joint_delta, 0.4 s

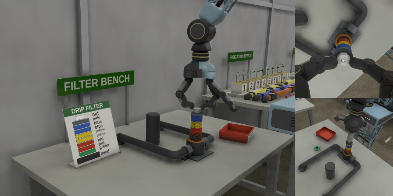R joints -60 16 -32 134 16 33 159, 439 230 180, 0 0 -100, -80 -60 0, 22, tips 0 -24 158, 30 125 157, 0 21 161, -30 124 157. Torso joints 510. Camera -202 1107 448, 70 -68 -21, -69 -72 1

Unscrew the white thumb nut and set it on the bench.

R524496527500485498401482t500501498i500499501m500494498r500499501
